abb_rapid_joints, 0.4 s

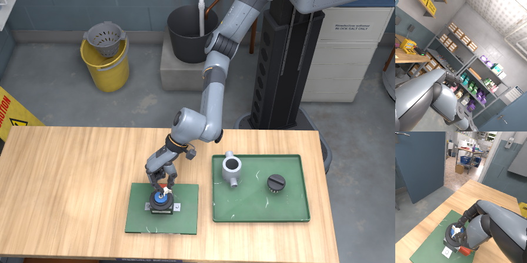R joints -4 31 25 85 1 -71 90, 420 -698 131, 38 0 -93, -23 -97 -9, 0, tips 15 34 123, 24 55 124, 6 45 64, -14 43 56. L joints 21 37 -9 119 -127 40 -98, 563 22 495, 25 -96 -12, -97 -25 -2, 96, tips 17 13 122, 29 -106 123, 6 -107 125, -18 -107 121. Torso joints 781. Base. Camera 1009 -779 1222, -55 18 -81, 34 94 -2
T_ROB_R: MoveAbsJ [-3.6,31.2,25.1,84.5,0.7,-70.5,90.1], vmax, fine, tool0;
T_ROB_R: g_MoveTo 0.0;
T_ROB_R: Set_thumb [15.5,33.7,122.9];
T_ROB_R: Set_index [24.2,55.1,124.1];
T_ROB_R: Set_middle [5.6,44.7,63.5];
T_ROB_R: Set_ring [-13.5,42.6,56.2];
T_ROB_L: MoveAbsJ [21.1,37.3,-9.0,118.9,-127.0,40.0,-97.5], vmax, fine, tool0;
T_ROB_L: g_MoveTo 96.0;
T_ROB_L: Set_thumb [16.8,12.6,122.0];
T_ROB_L: Set_index [29.1,-106.0,123.5];
T_ROB_L: Set_middle [5.6,-106.9,124.6];
T_ROB_L: Set_ring [-18.0,-107.0,121.0];
Set_torso [781.1];
Set_base [0.0,0.0,0.0];

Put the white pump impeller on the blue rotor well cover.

T_ROB_R: MoveAbsJ [-2.9,32.5,25.9,80.6,1.5,-68.1,89.1], vmax, fine, tool0;
T_ROB_R: Set_thumb [23.8,60.2,111.6];
T_ROB_R: Set_index [22.4,30.9,111.0];
T_ROB_R: Set_ring [-13.4,42.6,56.1];
T_ROB_L: MoveAbsJ [21.1,37.3,-9.0,118.8,-126.9,39.9,-97.6], vmax, fine, tool0;
